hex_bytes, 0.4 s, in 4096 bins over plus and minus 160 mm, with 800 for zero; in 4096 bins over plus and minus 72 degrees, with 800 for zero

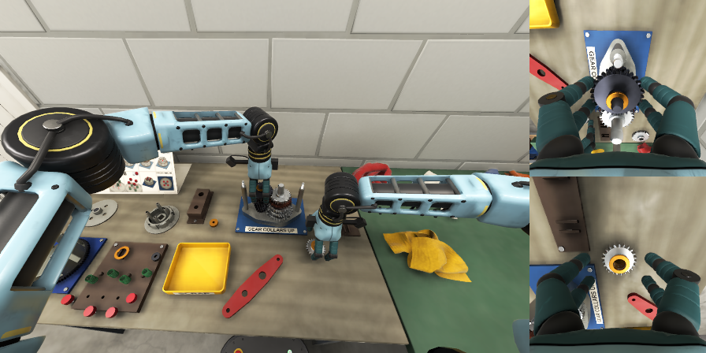R 158 503 235, 0 100 0, -5 0 -100, 71, tips 19 -44 131, 19 44 131, -19 44 131, -19 -43 131. L -13 422 367, 0 100 0, 4 0 100, 59, tips 19 37 131, 19 -38 131, -19 -40 131, -19 39 131. Base. Head -2 45. Camera 562, 0 70 71, 100 0 0

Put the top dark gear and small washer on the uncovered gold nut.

6F26E03DD8008008005D88008008008008008008008008008008008007FD80167A8008008009AE800800800800800800800800800800800800800800800800800
